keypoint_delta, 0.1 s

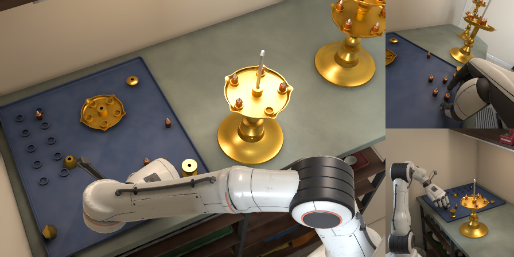R -111 1152 620, -13 95 27, 81 -5 58, 22, tips 21 36 176, 22 97 178, 9 62 106, -14 57 94, -30 55 84. Base. Camera 1182, 0 82 57, 100 1 0

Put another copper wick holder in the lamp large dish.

R500500500504499502496500497t500503500i500496500m500500500r500500500l500500500 B500500500
